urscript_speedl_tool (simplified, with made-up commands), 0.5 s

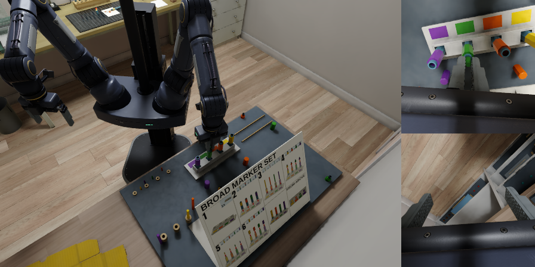R -517 649 564, 0 100 0, 100 0 -9, 110. L 48 746 526, 0 100 1, 92 -1 39, 8. Base. Camera 1726, 1 78 62, 100 -2 0

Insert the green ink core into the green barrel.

right: speedl(in_tool([0.000, 0.000, 0.000, 0.00, 0.00, 0.00]), a=5)
right: rq_move(0)
left: speedl(in_tool([0.001, 0.000, 0.012, 0.00, 0.00, 0.00]), a=5)
left: rq_move(210)
set_base([0.000, 0.000, 0.000])
